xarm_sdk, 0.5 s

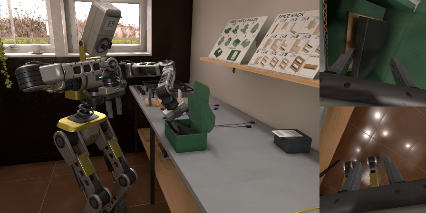R 349 -185 192, 10 1 -99, 1 -100 0, 45. L 547 95 88, 38 38 -84, 59 60 54, 76. Base. Camera 1026 -917 511, -51 82 -28, 85 53 1
right.set_servo_cartesian([349.0, -185.4, 191.5, -179.8, -6.0, 0.4])
right.set_gripper_position(349)
left.set_servo_cartesian([547.0, 95.4, 87.9, 147.6, 0.1, 135.4])
left.set_gripper_position(586)
base.move(0.0, 0.0, 0.0)

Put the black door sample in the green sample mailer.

right.set_servo_cartesian([349.1, -185.2, 191.6, -179.8, -6.0, 0.4])
left.set_servo_cartesian([548.6, 97.4, 53.2, 161.7, 0.0, 135.4])
left.set_gripper_position(648)
